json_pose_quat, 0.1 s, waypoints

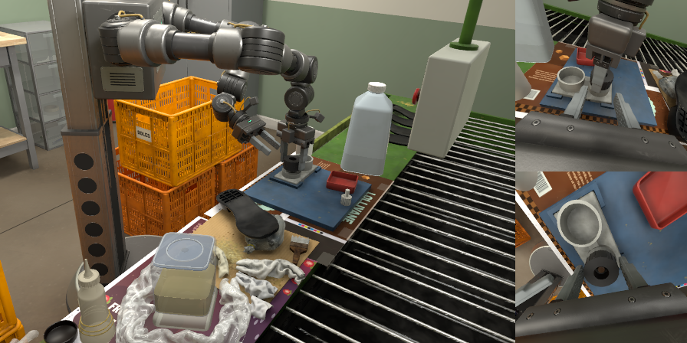R 546 -256 874, 0 0 -100, 63 -77 0, 63. L 486 -209 898, 71 -56 -42, -62 -78 0, 48. Base. Camera 292 -1412 1438, 11 88 -46, 99 -10 5
{"right": {"position": [0.546, -0.256, 0.874], "rotation": [0.001, 0.942, 0.336, -0.002], "gripper": 0.063}, "left": {"position": [0.486, -0.209, 0.898], "rotation": [0.177, 0.796, -0.279, 0.507], "gripper": 0.048}, "base": [0.000, 0.000, 0.000]}

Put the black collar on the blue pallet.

{"right": {"position": [0.546, -0.257, 0.874], "rotation": [0.000, 0.941, 0.339, -0.002], "gripper": 0.025}, "left": {"position": [0.486, -0.209, 0.899], "rotation": [0.178, 0.796, -0.278, 0.507]}}
